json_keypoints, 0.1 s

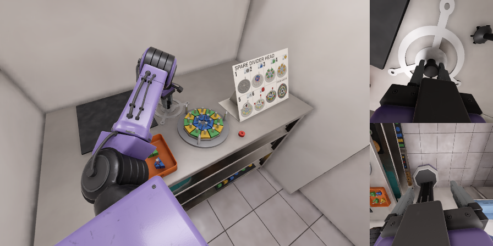R 388 -170 385, 0 0 -100, 0 -100 0, 94. L 442 665 33, 0 0 -100, 97 26 0, 35. Base. Head 52 48. Camera 99 62 628, 41 53 -74, 79 -62 0
{"right": {"points": [388.0, -170.2, 504.7, 388.0, -113.1, 384.8, 388.2, -227.1, 384.6]}, "left": {"points": [441.8, 665.4, 153.0, 468.7, 672.5, 33.0, 415.2, 658.3, 33.0]}, "base": [0.0, 0.0, 0.000], "head": [0.906, 0.838]}

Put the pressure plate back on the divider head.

{"right": {"points": [388.0, -170.2, 504.7, 388.0, -113.0, 384.8, 388.1, -227.0, 384.6]}, "left": {"points": [441.9, 665.5, 155.7, 463.8, 671.3, 35.8, 420.5, 659.8, 35.7]}}
